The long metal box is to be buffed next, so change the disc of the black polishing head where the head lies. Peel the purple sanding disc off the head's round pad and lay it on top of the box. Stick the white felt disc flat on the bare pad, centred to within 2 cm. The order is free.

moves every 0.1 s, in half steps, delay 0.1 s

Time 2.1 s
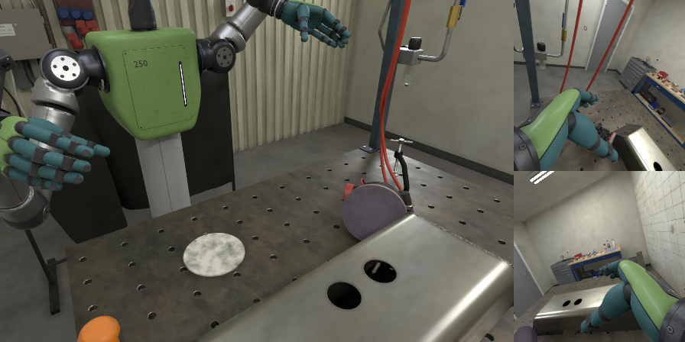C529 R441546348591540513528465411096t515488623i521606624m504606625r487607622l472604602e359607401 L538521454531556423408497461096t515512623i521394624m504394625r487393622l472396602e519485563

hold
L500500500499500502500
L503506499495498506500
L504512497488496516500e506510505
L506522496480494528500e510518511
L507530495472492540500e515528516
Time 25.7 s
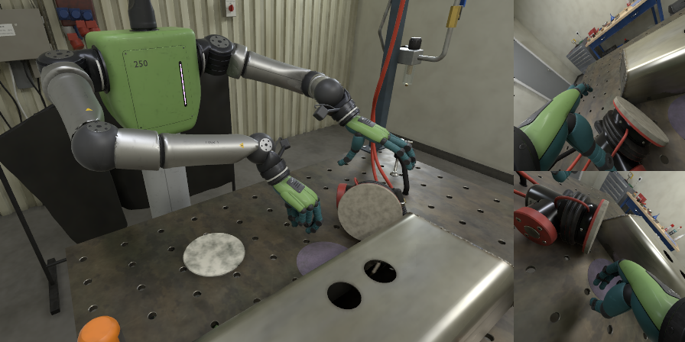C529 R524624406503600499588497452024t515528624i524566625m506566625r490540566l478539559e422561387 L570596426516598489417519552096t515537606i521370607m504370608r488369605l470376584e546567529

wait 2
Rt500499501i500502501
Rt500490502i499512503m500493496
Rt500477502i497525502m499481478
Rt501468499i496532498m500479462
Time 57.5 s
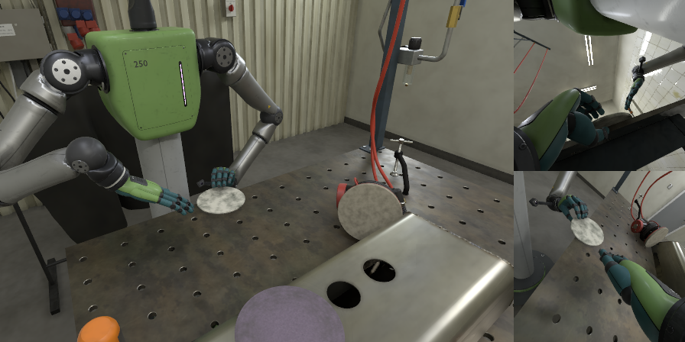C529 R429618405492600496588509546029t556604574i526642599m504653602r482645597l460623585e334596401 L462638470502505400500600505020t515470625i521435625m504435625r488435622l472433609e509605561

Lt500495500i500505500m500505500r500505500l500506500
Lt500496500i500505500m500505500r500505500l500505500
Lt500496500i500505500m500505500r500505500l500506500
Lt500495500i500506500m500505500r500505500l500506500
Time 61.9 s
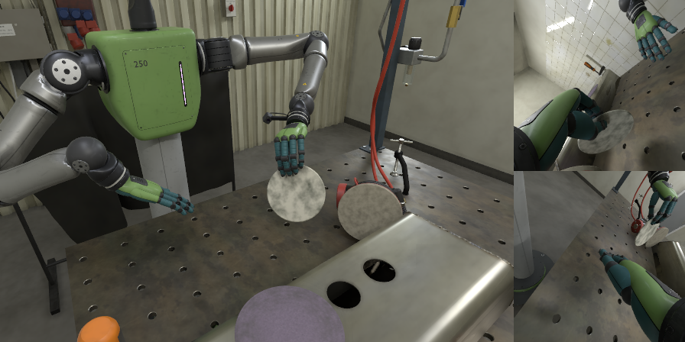C529 R429618405492600496588509546029t556604574i526642600m504653602r482645597l460623585e334596401 L518599427503585447541547578000t516459624i520444626m504446625r487448622l473448608e547537547

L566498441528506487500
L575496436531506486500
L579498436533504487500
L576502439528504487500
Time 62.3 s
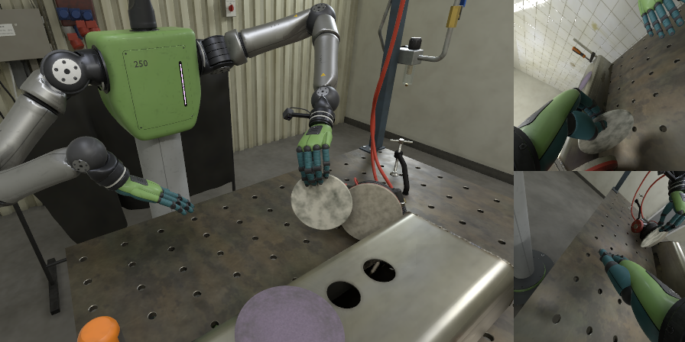C529 R429618405492600496588509546029t556604574i526642599m504653602r482645597l460623585e334596401 L535599413510594469549523584000t516460624i520444626m504446625r488449622l473448608e544511517

L568508450521504488500t498470485e483490419
L559518464515502492500e499522451
L549524477508502497500e508538475
L539524488e511542490
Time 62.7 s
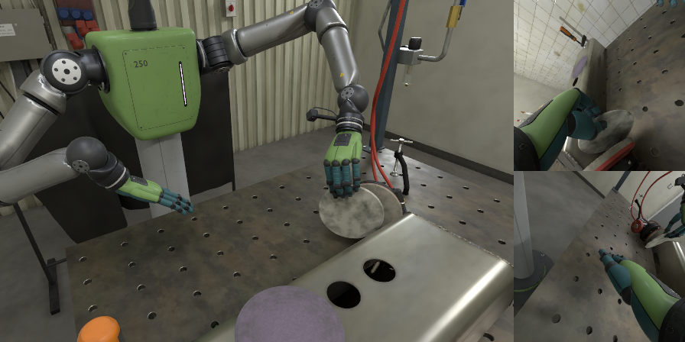C529 R429618405492600496588509546029t556604574i526642599m504653602r482645597l460623585e334596401 L547601406514597480551510585000t516460624i520444626m504446625r488449622l473448608e542511506

L527520495501500498500e511534501
L512510499
L503502499
hold
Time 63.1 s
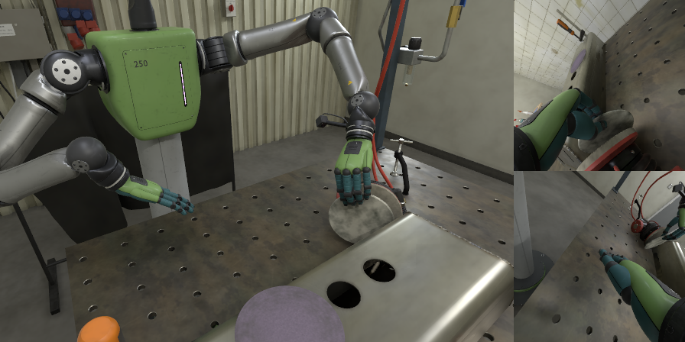C529 R429618405492600496588509546029t556604574i526642599m504653602r482645597l460623585e334596401 L551605405515597481552509585000t516460624i520444626m504446625r488449622l473448608e544518505

hold
L500500500
L500504500
L500510500
L500510500t497470485i499524488r501504498e505518504
L500510500
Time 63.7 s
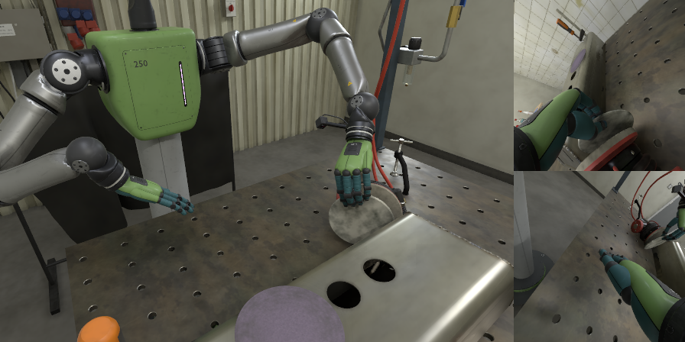C529 R429618405492600496588509546029t556604574i526642599m504653602r482645597l460623585e334596401 L551606405515597480552509585000t516460624i520444626m504446625r488449622l473448608e545520505

L500512500
L500500500
hold
hold
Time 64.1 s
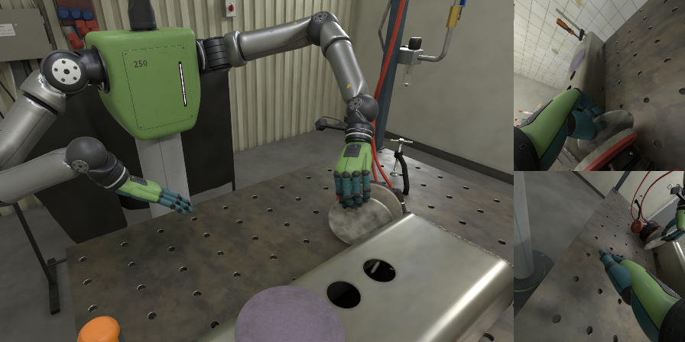C529 R429618405492600496588509546029t556604574i526642599m504653602r482645597l460623585e334596401 L551606404515597480552509585000t516460624i521445626m504446625r488448622l473448608e545521505

hold
hold
hold
L509496500495502502500
L520492501492504503500
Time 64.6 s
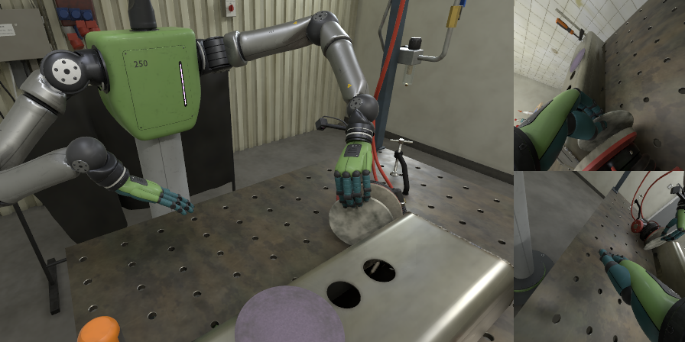C529 R429618405492600496588509546029t556604574i526642599m504653602r482645597l460623585e334596401 L552606404514597479552511585000t516460624i521445626m504446625r488448622l473448608e546522506

L523494502492502503500e511534523
L517498501494502504500e510534520
L510504502
L504506502t498477490i498518492m501506497r500503499
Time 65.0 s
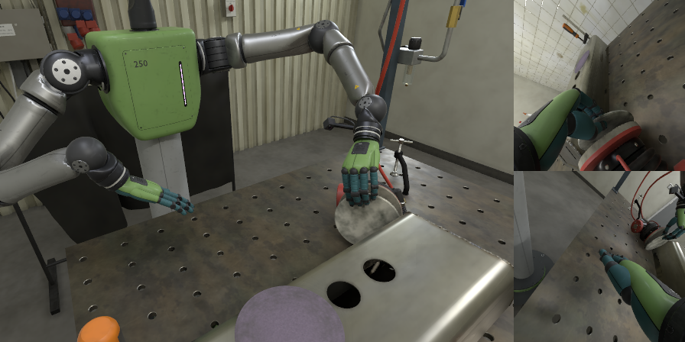C529 R429618405492600496588509546029t556604574i526642599m504653602r482645597l460623585e334596401 L556606405512596475553515583000t516460624i521445626m504446625r488448622l473448608e547528510

L502502501t498492497i499506498m500502499r500501500
Lt500501500i501500500m500499500r500499500
Li503499500r500498500l500498500
Lt501501500i501498500m500498500r500498500l500497500
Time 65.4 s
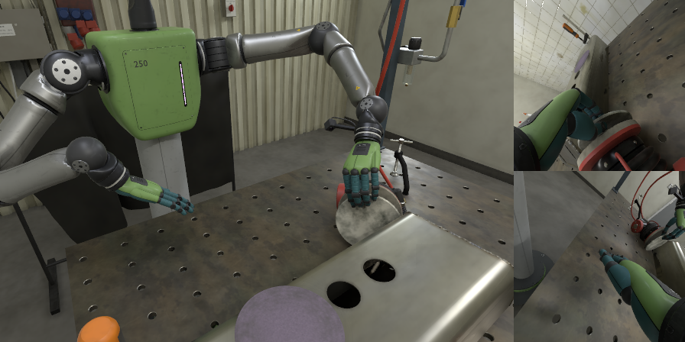C529 R429618405492600496588509546029t556604574i526642599m504653602r482645597l460623585e334596401 L556606405512596475553515583003t515463625i520444626m504445625r488448622l473448608e547528510

Lt500501500i501498500m500498500r500497500l500497500
Lt500504500i501495500m500495500r500493500l500493500
Lt500505500r500493500l499492501
Lt499506500i500498500
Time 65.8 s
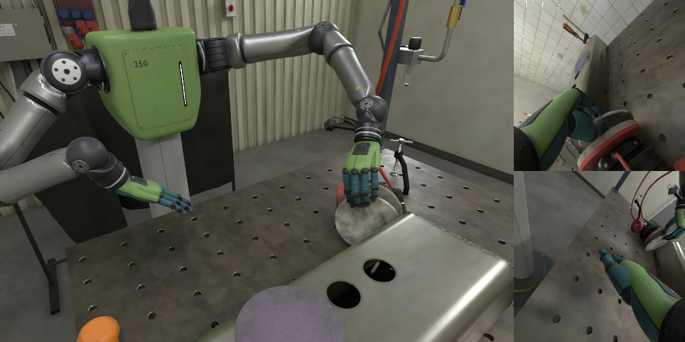C529 R429618405492600496588509546029t556604574i526642599m504653602r482645597l460623585e334596401 L556606405512596475553515583008t516464624i521440626m504441625r488442622l473442608e547528510

Lt499506500i500500499
hold
L502494505t500506501l500499500
L502486510t500507501
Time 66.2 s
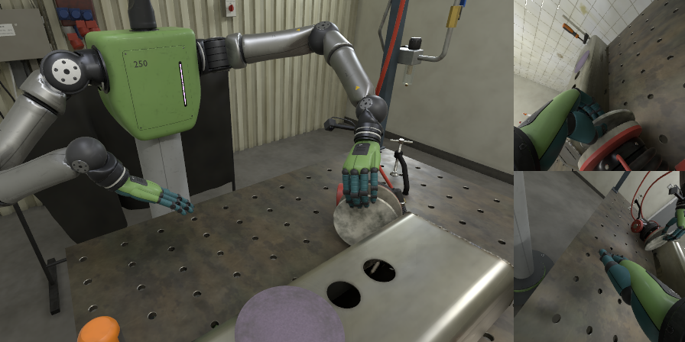C529 R429618405492600496588509546029t556604574i526642599m504653602r482645597l460623585e334596401 L556606405512596475553515583011t514465623i521439625m504440625r488439622l472437609e547528509

L501482512
L499480511t501506501
L499476511
L498470510
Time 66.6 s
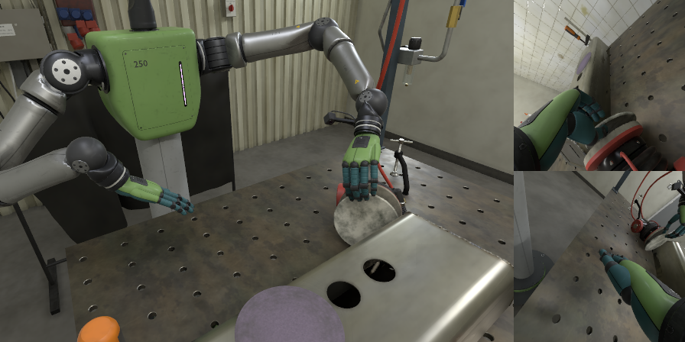C529 R429618405492600496588509546029t556604574i526642599m504653602r482645597l460623585e334596401 L556602406512596475553515583016t515470624i521439625m504440625r488439622l472437609e547525512

L497470507t500498500e500490518
L496474505t500496500e501496516
L498486504t500495500e500498509
hold
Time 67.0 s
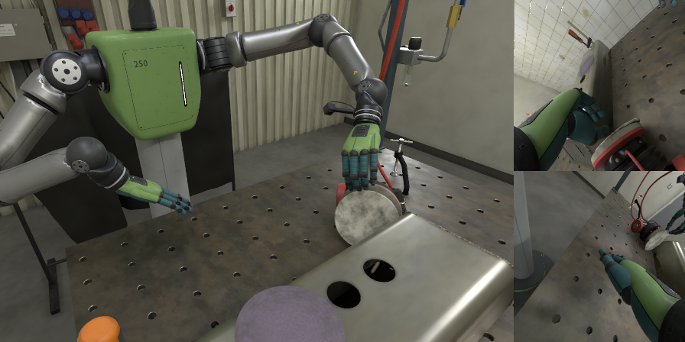C529 R429618405492600496588509546029t556604574i526642599m504653602r482645597l460623585e334596401 L555596408512596474553516583015t515469625i521439625m504440625r488439622l472437609e547523515

L500498500
hold
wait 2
Le503510504
L499500497e506526510
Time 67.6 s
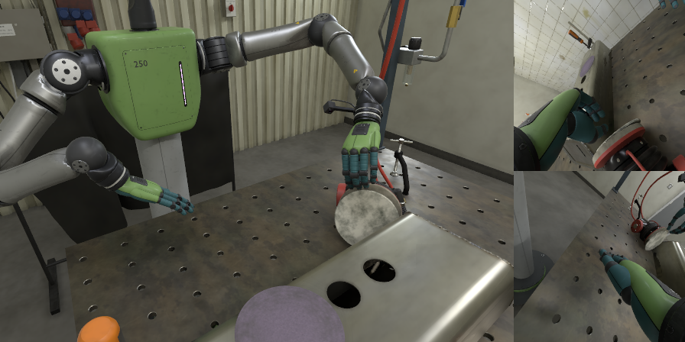C529 R429618405492600496588509546029t556604574i526642599m504653602r482645597l460623585e334596401 L555595408512596475553516583013t515467625i521439625m504440625r488439622l472437609e548523516

Le507536514
Le508540515
Ri500502498 L500500500498500499500e507542514
Le505544513
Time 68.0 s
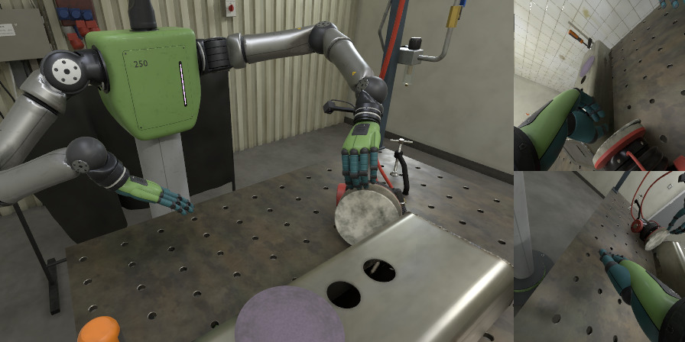C529 R429618405492600496588509546029t556604574i526642599m504653602r482645597l460623585e334596401 L555595408512596474553516583013t515467625i521439625m504440625r488439622l472437609e549532518

Le504544511
Ri501502497 Le503546508
L500498500e501546507
Ri500500499 Le500546504
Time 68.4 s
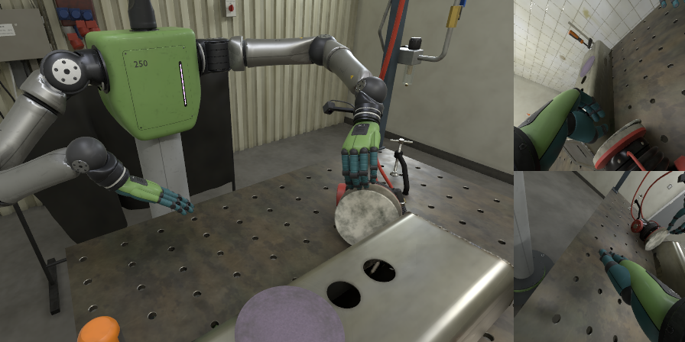C529 R429618405492600496588509546030t556604574i527645596m504653602r482645597l460623585e334596401 L555595408512596474553516583013t515467625i521439625m504440625r488439622l472437609e550541520

Ri500499502 L499500497e499546502
Le496548500
Le494550499
L500498500e495550497
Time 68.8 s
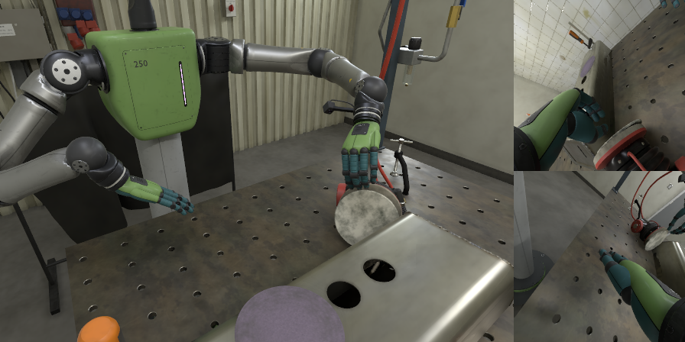C529 R429618405492600496588509546030t556604574i527644596m504653602r482645597l460623585e334596401 L555595408512596474553516583013t515467625i521439625m504440625r488439622l472437609e549549521

Ri500500499 Le491550496
Ri500501499 Le490550493
Ri500500499 L501500498e488550492
Ri500499500 Le485552489
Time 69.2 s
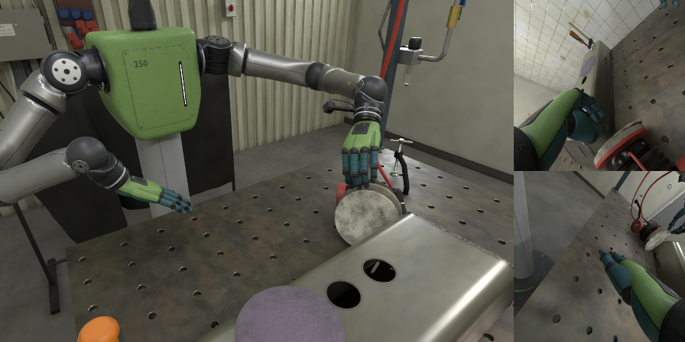C529 R429618405492600496588509546030t556604574i527644596m504653602r482645597l460623585e334596401 L555595408512596474553516583013t515467625i521439625m504440625r488439622l472437609e547560520

Ri500499501 L501500498499500497500e483552485
Le481552484
L500498500e479552479
Le474552475
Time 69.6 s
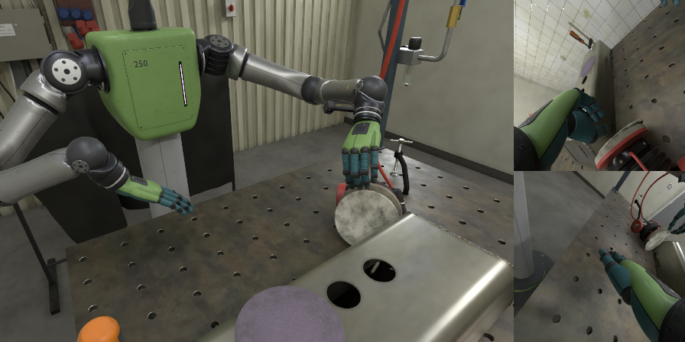C529 R429618405492600496588509546030t556604574i527644597m504653602r482645597l460623585e334596401 L555595408512596474553516583013t515467625i521439625m504440625r488439622l472437609e544571517

Le472552471
L501500498e469550467
L497500496503494495500e475536473
L489500490508484484500e488514483
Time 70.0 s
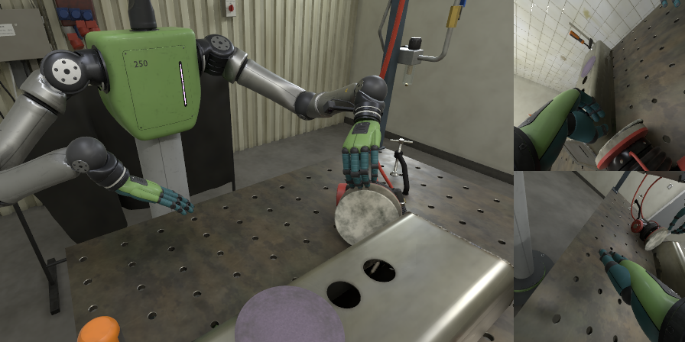C529 R429618405492600496588509546030t556604574i527643597m504653602r482645597l460623585e334596401 L555595408512596474553516583013t515467625i521439625m504440625r488439622l472437609e537584510

L483500485510478478500
L482502482511476477500
L486506482511476477500
L492514480511476477500
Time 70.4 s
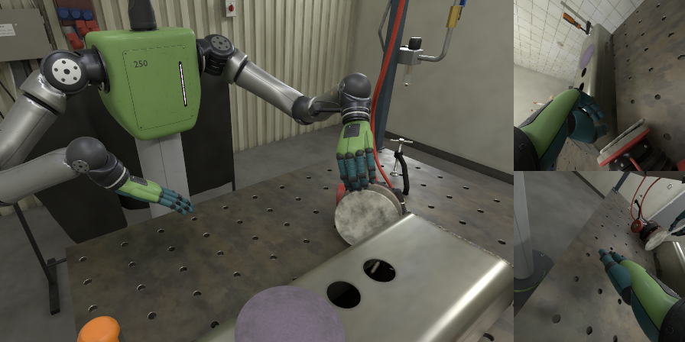C529 R429618405492600496588509546030t556604574i527643597m504653602r482645597l460623585e334596401 L553596406528595484542503591013t515467625i521439625m504440625r488439622l472437609e536584508

L499528479511478477500
L506544478511478477500
L513552477510478478500
L516556476510480478500
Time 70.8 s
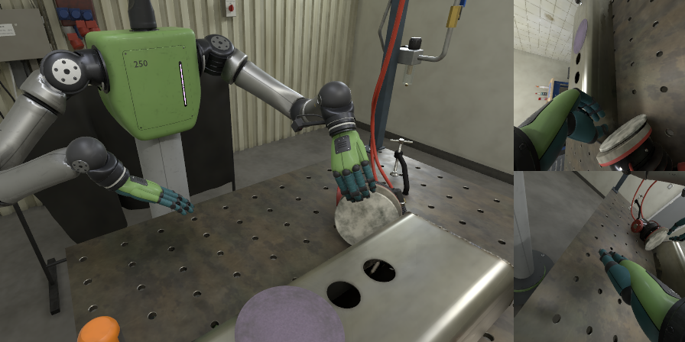C529 R429618405492600496588509546030t556604574i527643597m504653602r482645597l460623585e334596401 L554603401547588500523487596013t515467625i521439625m504440625r488439622l472437609e533585501

L516556476509480480500
L517556479509480480500
L514546485508484484500
L511534492504488487500
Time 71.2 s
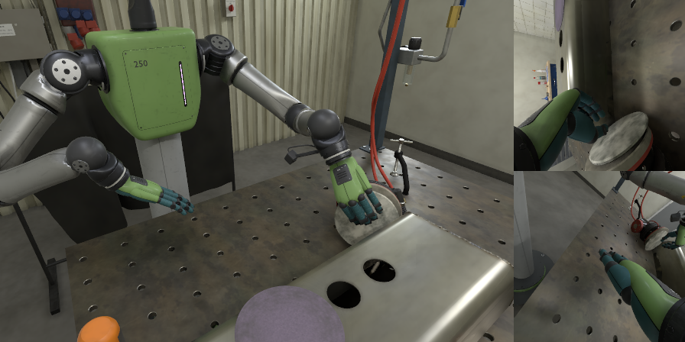C529 R429618405492600496588509546030t556604574i527643597m504653602r482645597l460623585e334596401 L557614398558581513508478597013t515467625i521439625m504440625r488439622l472437609e530587495

L509522500502494492500
L507512508502498496500
L506504512
L504504511
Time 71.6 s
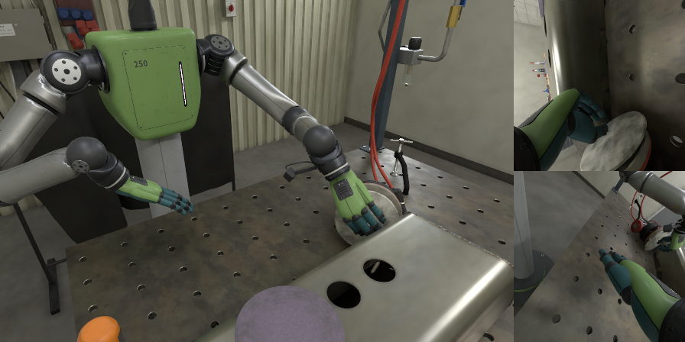C529 R429618405492600496588509546030t556604574i527643597m504653602r482645597l460623585e334596401 L559619398562576519501475597013t515467625i521439625m504440625r488439622l472437609e528588494

L504504511
L506504512
L506504512
L505504509
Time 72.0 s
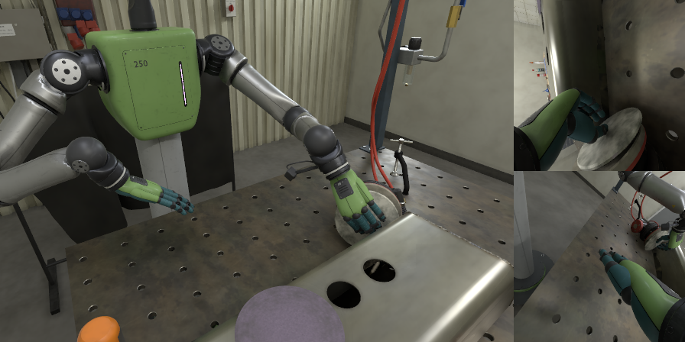C529 R429618405492600496588509546030t556604574i527643597m504653602r482645597l460623585e334596401 L560619400562576519501475597012t515466624i521439625m504440625r488439622l472437609e529589496

L504502506t500502500
Lt500503500
hold
hold
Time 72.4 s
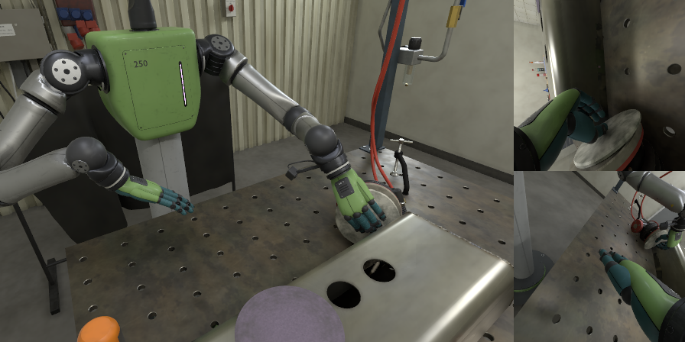C529 R429618405492600496588509546030t556604574i527643597m504653602r482645597l460623585e334596401 L561620401562576519501475597011t515465624i521439625m504440625r488439622l472437609e529589497

Lt499504501
L501500503
L502502505t499505501
L503502508
Lt499506501
Lt499508502
Lt499509502
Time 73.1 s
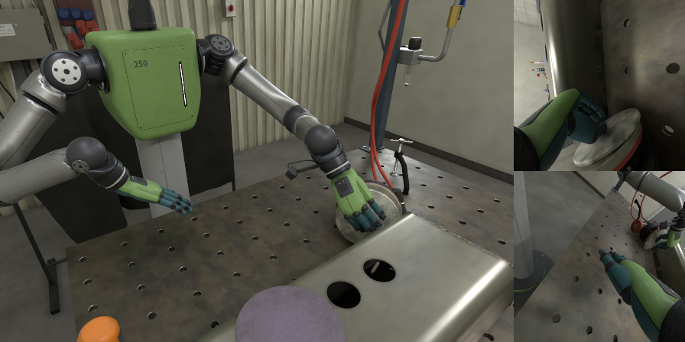C529 R429618405492600496588509546030t556604574i527643597m504653602r482645597l460623585e334596401 L561620402562576519501475597009t515463623i521439625m504440625r488439622l472437609e530589498

Lt499510502
L496498498t499511503
L483486490
L467470486t499517502i500494500m500493500r500494500l500494500
L455456492t500517500i500489501m500488500r500491499l500490500
L446444501t501512499i500484501m500487500r500486500l500485500
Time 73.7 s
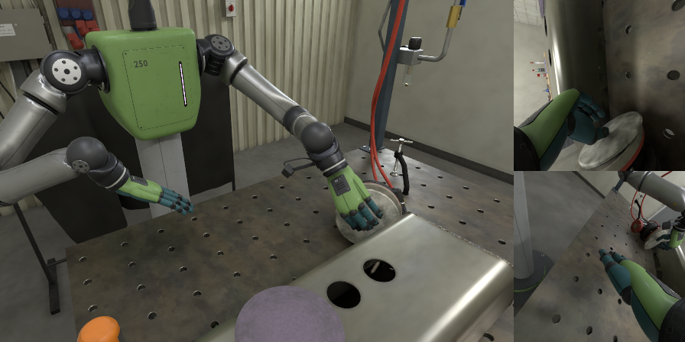C529 R429618405492600496588509546030t556604574i527643597m504653602r482645597l460623585e334596401 L556615400562576519501475597026t514477626i521436625m504436625r488436622l472433609e529588495

L441434507i500487500m500487500l500487500e505484485
L439428511r500490500
L439424513
L443432513
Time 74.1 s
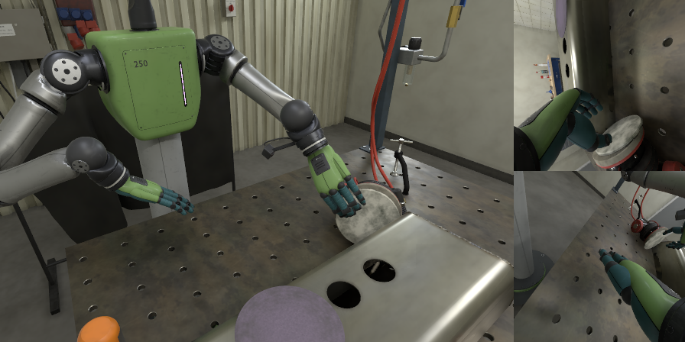C529 R429618405492600496588509546030t556604574i527643597m504653602r482645597l460623585e334596401 L543601401562576519501475597050t515486625i521421625m504421625r488422622l472419609e529585491

L454444509
L469462505t500499500
L486482502
hold
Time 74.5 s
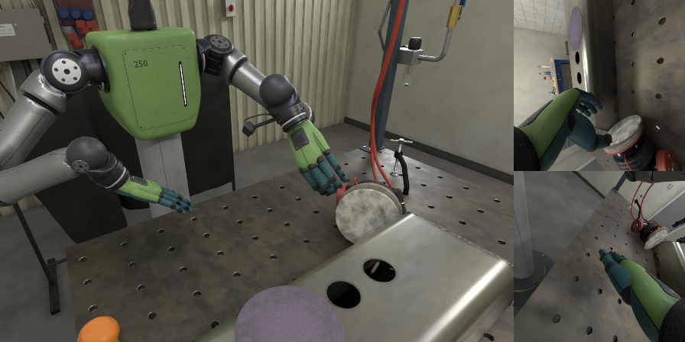C529 R429618405492600496588509546030t556604574i527643597m504653602r482645597l460623585e334596401 L535590403562576519501476597050t515486625i521420625m504420625r488420622l472419609e529583487

L500500500
hold
hold
hold
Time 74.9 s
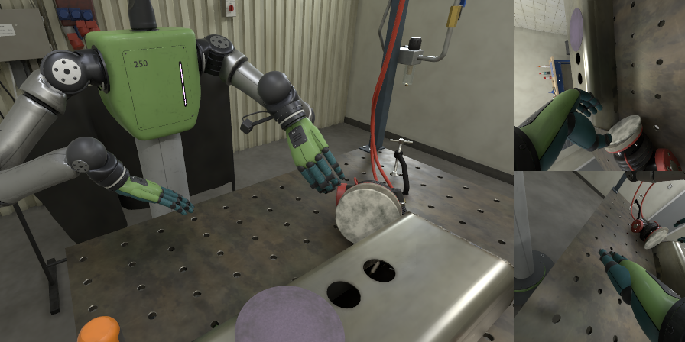C529 R429618405492600496588509546030t556604574i527643597m504653602r482645597l460623585e334596401 L535590403562576519501475597050t515485625i521420625m504420625r488420622l472419609e529583487

hold
hold
hold
hold
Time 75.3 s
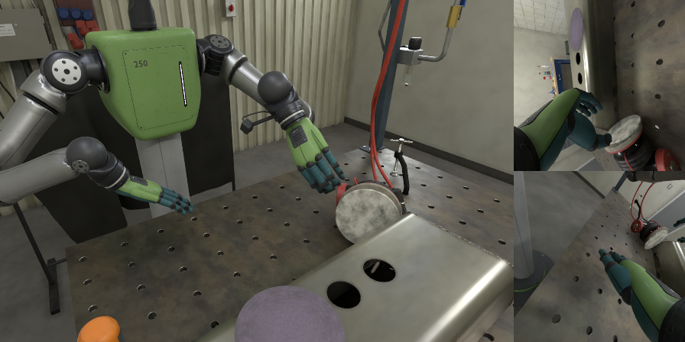C529 R429618405492600496588509546030t556604574i527643597m504653602r482645597l460623585e334596401 L535590403562576519501475597050t515485625i521420625m504420625r488420622l472419609e529583487

done
